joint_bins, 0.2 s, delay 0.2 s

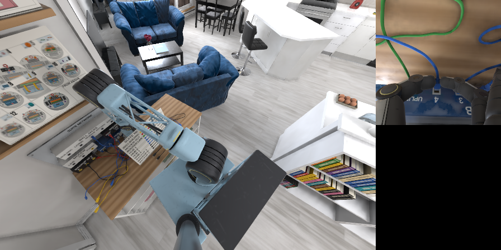R joints -22 65 -9 100 -40 -9 -42, 770 192 883, 36 9 -93, -24 97 1, 7, tips 0 -17 158, 30 121 160, 0 13 161, -30 123 159. Torso joints 760. Base. Camera -7 158 1898, 41 -35 -84, -65 -76 0

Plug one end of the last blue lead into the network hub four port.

128 128 128 128 128 128 128 0 128 128 128 128 128 128 128 128 128 128 128 128 128 128 128 128
